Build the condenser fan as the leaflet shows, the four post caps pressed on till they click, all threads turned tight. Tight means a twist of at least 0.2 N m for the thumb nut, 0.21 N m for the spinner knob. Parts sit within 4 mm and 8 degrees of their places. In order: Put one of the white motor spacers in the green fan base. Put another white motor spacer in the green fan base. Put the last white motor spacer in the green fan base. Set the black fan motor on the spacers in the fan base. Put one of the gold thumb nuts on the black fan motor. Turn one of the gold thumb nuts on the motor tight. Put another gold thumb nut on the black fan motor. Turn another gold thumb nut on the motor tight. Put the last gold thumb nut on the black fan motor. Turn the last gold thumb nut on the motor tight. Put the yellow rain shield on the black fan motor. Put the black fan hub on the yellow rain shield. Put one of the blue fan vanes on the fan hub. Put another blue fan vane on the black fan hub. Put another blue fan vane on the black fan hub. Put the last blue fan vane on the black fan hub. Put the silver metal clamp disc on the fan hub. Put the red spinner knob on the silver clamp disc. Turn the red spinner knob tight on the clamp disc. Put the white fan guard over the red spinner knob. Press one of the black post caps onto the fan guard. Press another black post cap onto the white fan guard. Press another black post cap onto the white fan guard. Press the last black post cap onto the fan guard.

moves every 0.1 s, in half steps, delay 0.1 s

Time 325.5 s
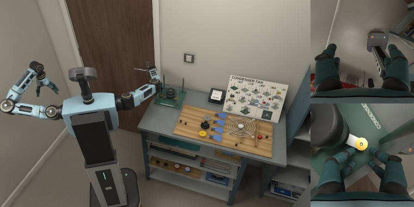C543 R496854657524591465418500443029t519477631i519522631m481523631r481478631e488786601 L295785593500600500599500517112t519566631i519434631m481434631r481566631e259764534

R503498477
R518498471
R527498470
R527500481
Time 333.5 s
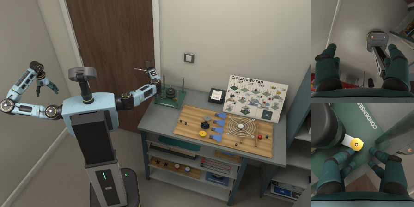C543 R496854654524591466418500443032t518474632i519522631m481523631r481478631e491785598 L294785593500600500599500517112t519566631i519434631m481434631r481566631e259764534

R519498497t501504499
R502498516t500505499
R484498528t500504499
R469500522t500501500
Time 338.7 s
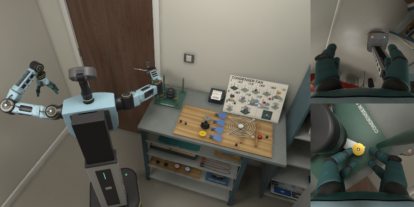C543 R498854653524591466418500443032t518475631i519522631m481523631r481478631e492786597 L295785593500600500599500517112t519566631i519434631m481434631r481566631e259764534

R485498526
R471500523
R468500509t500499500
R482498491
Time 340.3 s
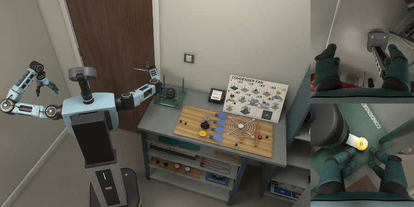C543 R497854657524591465417500444029t519478631i519522631m481523631r481478631e488787601 L295785593500600500599500517112t519566631i519434631m481434631r481566631e259764534

hold
R486500497
R477500493
R485498483
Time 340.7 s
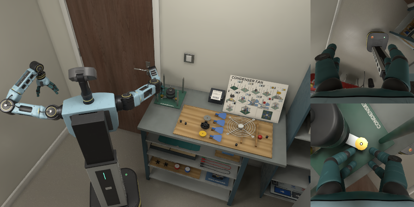C543 R496854657524591465418500443029t519478631i519522631m481523631r481478631e488787601 L295785593500600500599500517112t519566631i519434631m481434631r481566631e259764534

R504498476
R520498472
R527500472
R527500481
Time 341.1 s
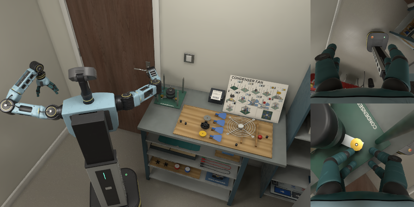C543 R496854654524591466418500443032t518475631i519522631m481523631r481478631e491786598 L294785593500600500599500517112t519566631i519434631m481434631r481566631e259764534

R519500497t501504500
R503498514t501505500
R484498528
R471498523t500501500
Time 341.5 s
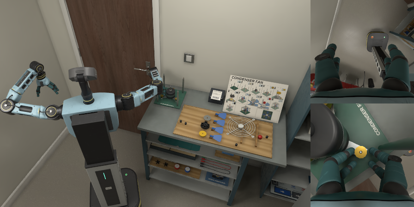C543 R499854654524591465417500443029t519478631i519522631m481523631r481478631e489786599 L295784592500600500599500517112t519566631i519434631m481434631r481566631e259764534

R468498509e486498514
R483498489e506494496
R503498477t500499500e517494485
R518498471e524496479
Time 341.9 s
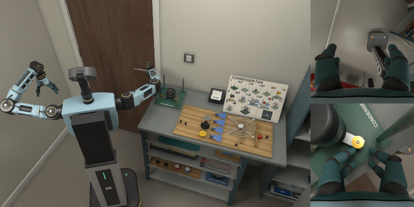C543 R494854656524591465418500443028t519478631i519522631m481523631r481478631e489786600 L294785593500600500599500517112t519566631i519434631m481434631r481566631e259763534

R527500470e523494481
R527500481
R519498497t500505499
R502498516t500505499
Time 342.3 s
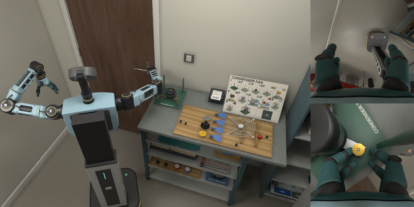C543 R498854653524591466418500443032t519475632i519522631m481523631r481478631e492785597 L295784593500600500599500517112t519566631i519434631m481434631r481566631e259764534

R485498526t500504499
R471500523t500501499
R468498509t500499500
R482498491
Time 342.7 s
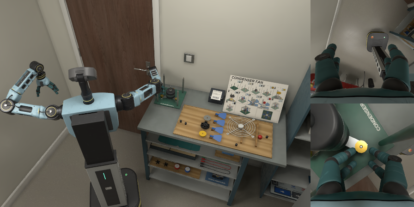C543 R496854656524591465417500444028t519479630i519522631m481523631r481478631e488786601 L294785593500600500599500517112t519566631i519434631m481434631r481566631e259764534

R503498477
R519498469
R527500470
R525500480
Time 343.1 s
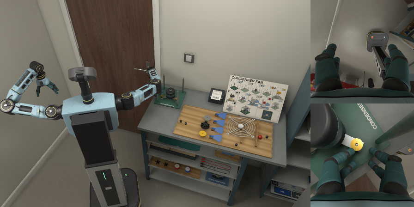C543 R496853654524591466418500443032t518474631i519522631m481523631r481478631e491785598 L294785593500600500599500517112t519566631i519434631m481434631r481566631e259764534

R519500497t501504500
R502498516t501505499
R485498526
R471498523t500502500
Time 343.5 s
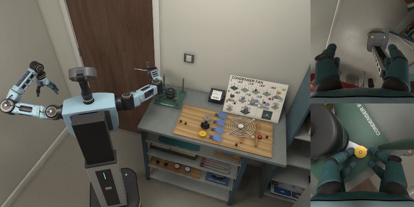C543 R499854654524591465418500443029t519478631i519522631m481523631r481478631e489786600 L295784592500600500599500517112t519566631i519434631m481434631r481566631e259764534

R468500509t500499500
R484498491
R503498477
R518498471
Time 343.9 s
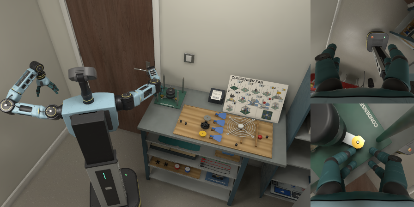C543 R494854656524591465418500443029t519478631i519522631m481523631r481478631e489786600 L294785593500600500599500517112t519566631i519434631m481434631r481566631e259764534

R525500469
R525500480
R519500497t500505500
R503498514
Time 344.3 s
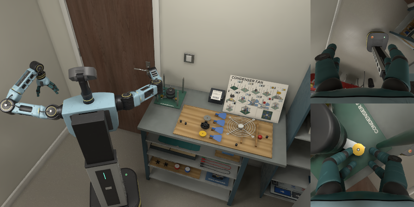C543 R498854653524591466418500443032t519474631i519522631m481523631r481478631e492785597 L295785593500600500599500517112t519566631i519434631m481434631r481566631e259764534

R485498526t500504500
R471498523
R468498509t500499500
R484498491t500499500
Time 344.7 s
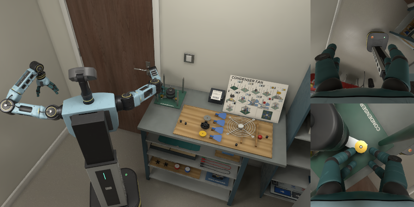C543 R496854656524591465417500444027t519479631i519522631m481523631r481478631e488786601 L295785593500600500599500517112t519566631i519434631m481434631r481566631e259764534

R503498477
R518500471
R525500469
R525500480
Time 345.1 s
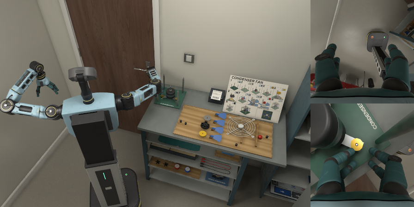C543 R496854654524591466418500443032t518475632i519522631m481523631r481478631e491785598 L294785593500600500599500517112t519566631i519434631m481434631r481566631e259764534

R521500496
R505498515t501505499
R490498524t501504499
R492498514t500502499
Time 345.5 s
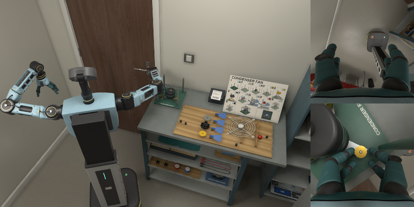C543 R499854654524591465418500443029t519478631i519522631m481523631r481478631e489786599 L295784592500600500599500517112t519566631i519434631m481434631r481566631e259764534

R504500495t500499500
R511498485
hold
hold
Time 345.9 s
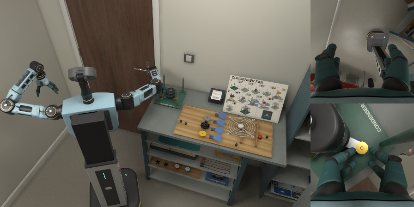C543 R499854654524591465418500443029t519478631i519522631m481523631r481478631e490786599 L295785593500600500599500517112t519566631i519434631m481434631r481566631e259764534

hold
hold
R501500498
hold
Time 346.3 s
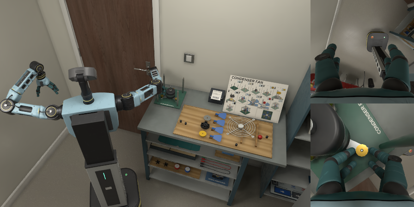C543 R499854654524591465418500443029t519477631i519522631m481523631r481478631e490786599 L295785593500600500599500517112t519566631i519434631m481434631r481566631e259764534

hold
hold
R494480504
R489458511
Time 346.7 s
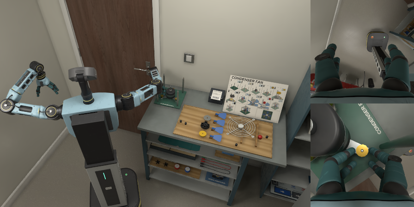C543 R499854654524591465418500443029t519477631i519522631m481523631r481478631e490785599 L295784593500600500599500517112t519566631i519434631m481434631r481566631e259764534

R487424516
R487396516
R490370509
R494358498500496500500t500501500i500499500m500498500r500501500
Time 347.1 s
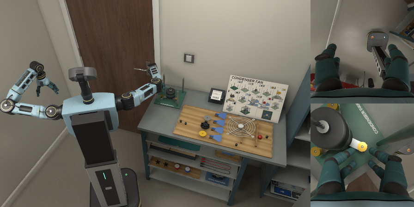C543 R497841657524591466418500443029t519477631i519522631m481523631r481478631e490781600 L295785593500600500599500517112t519566631i519434631m481434631r481566631e259764534

R500382489508476507500m500499500r500500501
R502416484517452518500
R505452483522432526500
R505472483523422533500
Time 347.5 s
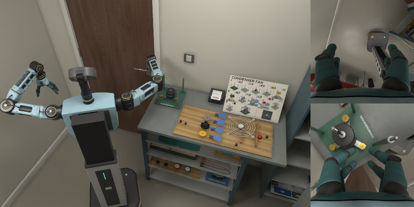C543 R497823656524594475428500431027t519478631i519522631m481522631r481478632e497775592 L294785593500600500599500517112t519566631i519434631m481434631r481566631e259764534

R504482484522416537500r500500499
R503484486518414540500
R503486486513414542500
R505488489508414544500
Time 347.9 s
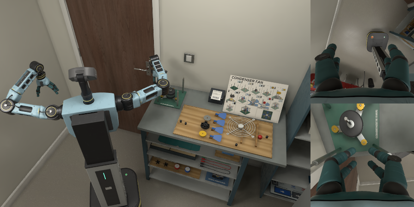C543 R497820654511599495468499405027t519478631i519522631m481522631r481478631e505775581 L295784593500600500599500517112t519566631i519434631m481434631r481566631e259764534

R505490487503414545500
R507490488499416545500
R507492488493420543500
R505494487491426537500
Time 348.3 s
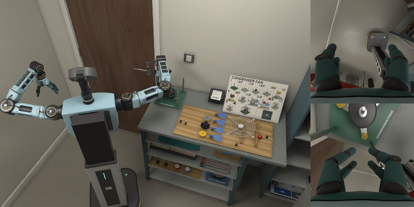C543 R498819653487599496517498401027t519478631i519522631m481522631r481478631e505775580 L295784593500600500599500517112t519566631i519434631m481434631r481566631e259764534

R505504483490438530500
R505516478491452522500
R503538477493470512500
R504556480
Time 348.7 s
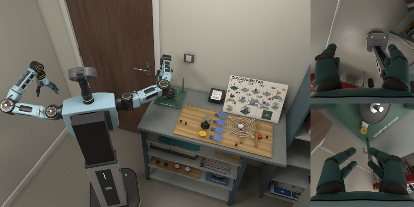C543 R499820650474595483549498413027t519478631i519522631m481522631r481478631e503776583 L295785593500600500599500517112t519566631i519434631m481434631r481566631e259764534

R501568487
R501574492
R500576496i500501500
R500576496e500508506
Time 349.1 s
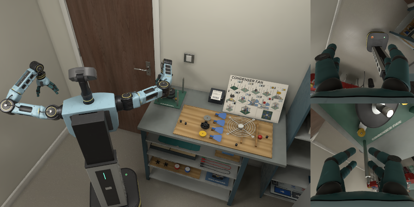C543 R499831648473594481553497415027t519478631i519522631m481522631r481478631e504778583 L295784593500600500599500517112t519566631i519434631m481434631r481566631e259764534

R499576497
R501572498
R501568498
R502560496503496499500
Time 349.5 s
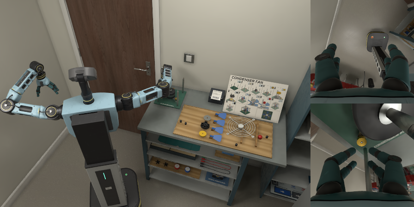C543 R499844648473594481553497415028t519478631i519522631m481522631r481478631e503780584 L295785593500600500599500517112t519566631i519434631m481434631r481566631e259764534

R500542494513472490500
R500524489520448482500t500505500i500495500m500494500r500505500
R500508489519452484500t500511500i500489500m500490500r500511500
R499500493511470489500t500501500i500494500m500495500r500506500
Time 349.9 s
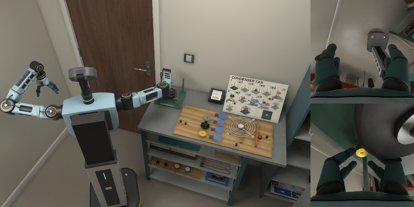C543 R499851648482597483566499425025t519480631i519521631m481519631r481480631e504781581 L295785593500600500599500517112t519566631i519434631m481434631r481566631e259764534

Rt500505497i500492497m500491496r500508497
Rt500514492i500478489m500481489r500518490
R499498497t500518492i500476488m500478488r500520489
R499498497499504502500t500510496i500486494m500493496r500507496
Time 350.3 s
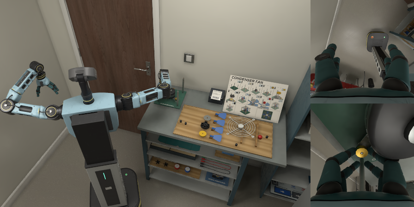C543 R499851647486598485572499431020t519481630i519518631m481506626r481493627e504780581 L295784593500600500599500517112t519566631i519434631m481434631r481566631e259764534

R500496500493522508500t500511496i500483493m500495498r500505498
R498494504486542514500t500513495i500481491m500493496r500507496
R500494506476554516500t500516495i500478491m500490496r500510496
R499494508472558517500t500515496i500480492m500492497r500509497
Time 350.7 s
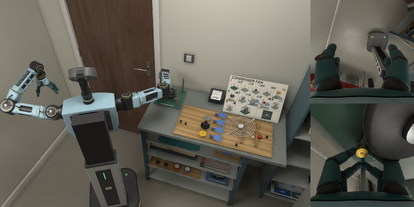C543 R499851648479596482562499422020t519482630i519517630m481505626r481493626e503782584 L295785593500600500599500517112t519566631i519434631m481434631r481566631e259764534

R501494509468556515500t500512497i500485494m500496499r500504499
R501494509469556511500t500514496i500481492m500493497r500508497
R501496507474556507500t500516494i500476489m500489494r500511494
R500496504480552502500t500513495i500480491m500490495r500510495
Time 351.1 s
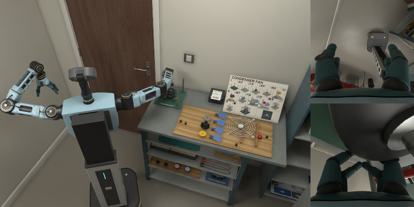C543 R499850649464590475535488407020t518482631i519518631m481505627r481493627e497785592 L295785593500600500599500517112t519566631i519434631m481434631r481566631e259764534

R499498502487538499500t500504499i500493498m500497499r500503499
Rt500498500i500501499m500502500r500498500
Rt501496500i500503499m500504500r500496500
Rt501496500i500503499m500504500r500496500
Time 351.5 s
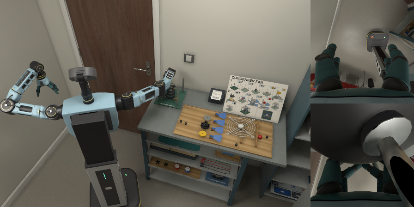C543 R499850650459588476516481403023t518481631i519520631m481507627r481492627e496785593 L295784593500600500599500517112t519566631i519434631m481434631r481566631e259764534

Ri500502500
R499498497500496500500i500500501
R500498494506476500500t500501500m500507501r500494501
R499498491514454502500t500501500m500509503r500492503
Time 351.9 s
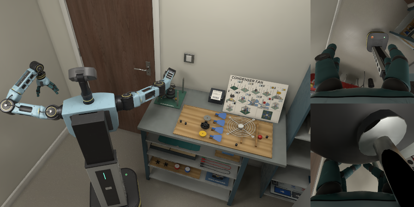C543 R499850650459588476516481403028t519478631i519522631m481510627r481489627e496785593 L295785593500600500599500517112t519566631i519434631m481434631r481566631e259764534

R499500487528438494500m500510503r500491503
R498500484540430486500i500501500m500507503
R499502482542424481500t500499501m500505502r500495502
R499500482537422478500t500505500i500494499m500497501r500504501
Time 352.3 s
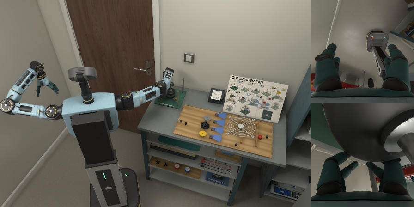C543 R499851649471593478548494412027t519479631i519522631m481519630r481481630e502782585 L295785593500600500599500517112t519566631i519434631m481434631r481566631e259764534

R498500488525442482500t500510501i500494500m500491501r500509501
Rt500506500m500496500r500505500
R499500497503488497500t500499499i500500499m500495500r500505500
Rt500507497i500490496m500494497r500507497
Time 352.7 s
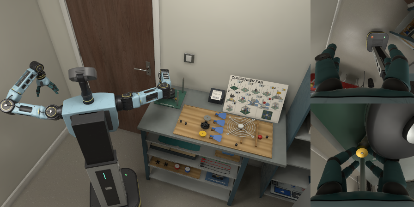C543 R499851648486598485572500431023t519482632i519520632m481515631r481486631e504781581 L295785593500600500599500517112t519566631i519434631m481434631r481566631e259764534

Rt500517493i500475489m500480490r500520490
Rt500526488i500465481m500469481r500531481
Rt499527487i500462478m500471481r500529481
R500498496499504502500m500475483r500525483
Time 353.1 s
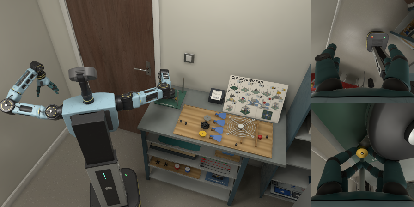C543 R499851647486598485573500431020t520483631i519519631m481505627r481495627e504781581 L295785593500600500599500517112t519566631i519434631m481434631r481566631e259764534

R499496497493522506500
R497496501486542514500
R498494504476554516500
R498494506471558518500
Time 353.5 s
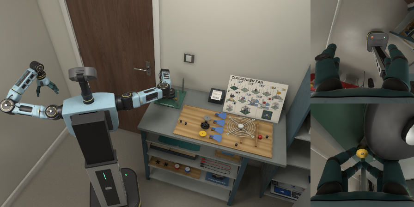C543 R499851648480596482562499422018t518483631i519517631m481505627r481495627e503782584 L295784593500600500599500517112t519566631i519434631m481434631r481566631e259764534

R496494505468558515500
R496494505469556513500
R496494505474556507500
R494496504478554502500t501520491i500472485m500481488r500519488
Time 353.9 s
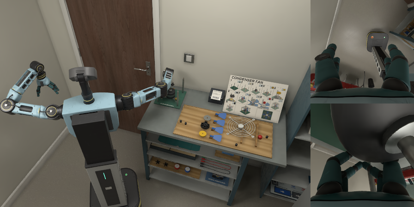C543 R500851650464590475536489407018t518483630i519517631m481505627r481495627e497785591 L295784593500600500599500517112t519566631i519434631m481434631r481566631e259764534

R493496501485540500500t500507498i500490497m500493497r500507497
Rt500498500i500501500m500501500r500499500
Rt500496500i500503500m500503500r500497500
Rt500495500i500503499m500504500r500496500
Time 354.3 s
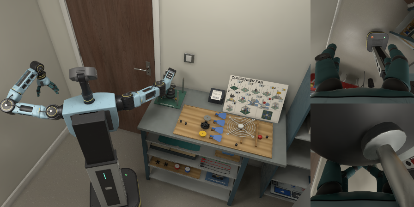C543 R499850650459588476517481403022t518481631i519519632m481507628r481494628e496786593 L295784593500600500599500517112t519566631i519434631m481434631r481566631e259764534

hold
Rt500498500
Rt501501500m500508501r500492501
R499498497503498499500m500509502r500490502
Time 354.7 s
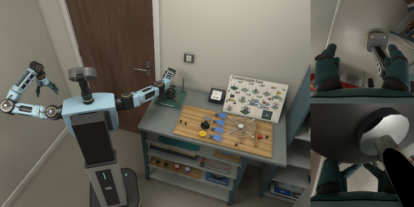C543 R499850650458588476516481403028t518477630i519522631m481510628r481491628e496786593 L295785593500600500599500517112t519566631i519434631m481434631r481566631e259764534

R499496493508478501500t501501501m500510503r500490503
R499498491515454500500r500493502
R499498487528438494500m500505502r500495502
R500500485538430485500i500500501r500497501
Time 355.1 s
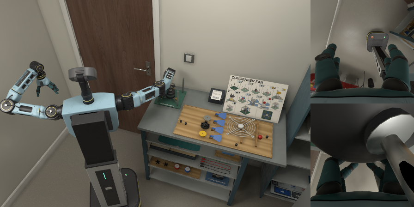C543 R499850650462589475530486406027t519478631i519522631m481520630r481481630e497785591 L295785593500600500599500517112t519566631i519434631m481434631r481566631e259764534

R499502482541424480500
R499502482537422478500t500506500i500495501m500494500r500505500
R499500487524442484500i500489500m500490500
R499500493513468490500t500501500i500494500m500495500
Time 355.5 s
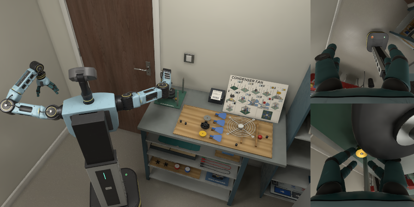C543 R499851648482597483566499425024t519480632i519520631m481519631r481480631e504781581 L295784593500600500599500517112t519566631i519434631m481434631r481566631e259764534

Ri500499499m500495500r500505500
Rm500496500r500505500
Rt500500499r500505500
Rt500512496i500483494m500487494r500512495
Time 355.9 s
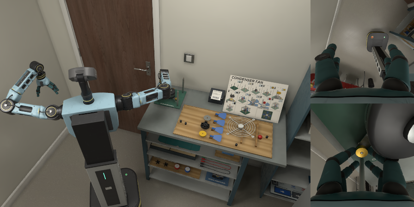C543 R499851647486598485572500431024t519479632i519519631m481513631r481486631e505781580 L295785593500600500599500517112t519566631i519434631m481434631r481566631e259764534

Rt500521491i500470486m500476486r500524486
Rt500527487i500461478m500468478r500531479
Rm500474482r500526482
Ri500462477m500475483r500525483
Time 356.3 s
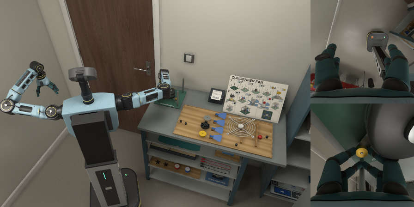C543 R499851647486598485572499431019t519482630i519517631m481504627r481494628e504781580 L295785593500600500599500517112t519566631i519434631m481434631r481566631e259764534

hold
hold
R499496502493520508500
R498494506486542514500e486502529
R499494508475556518500t500523490i500465480m500478486r500522486
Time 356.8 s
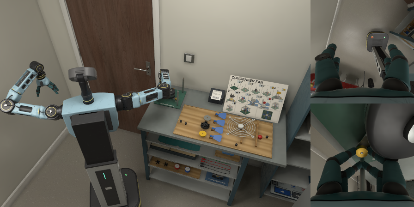C543 R499851647482597482566499425018t519482630i519517631m481504627r481494628e503782582 L295785593500600500599500517112t519566631i519434631m481434631r481566631e259764534

R499492508472560517500t500524489i500464479m500477484r500523484
R499494508471558514500t500525488i500463477m500476483r500525483
R499494508469556511500
R499496508474556507500
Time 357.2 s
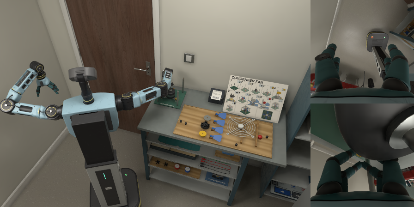C543 R499850649466591475538490408019t517482630i519517631m481504627r481494628e498784590 L295784593500600500599500517112t519566631i519434631m481434631r481566631e259764534

R500496506480552502500t501519492i500470485m500481488r500519488
R498496504487538499500t501506498i500489496m500493497r500507497
Rt501499500i500500499m500501500r500499500
Rt501497500i500502499m500503500r500497500
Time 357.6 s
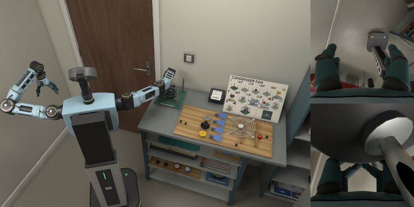C543 R499850650459588476517481403022t517481630i519519632m481505628r481493628e496785593 L295784593500600500599500517112t519566631i519434631m481434631r481566631e259764534

R497498497498504499500t500496500i500503499m500504500r500496500
Rt500497500
R499498497
Rt500501500
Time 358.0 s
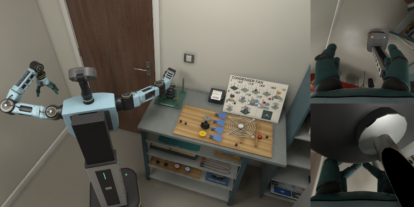C543 R499850650459588476515481403028t517477630i519522631m481509628r481490628e496785593 L295785593500600500599500517112t519566631i519434631m481434631r481566631e259764534

R499498497502496501500m500509501r500493501
R500498496508476501500t501501500m500511502r500491502
R499498491515454500500m500511502r500491502
R499500487528438494500m500507502r500493502
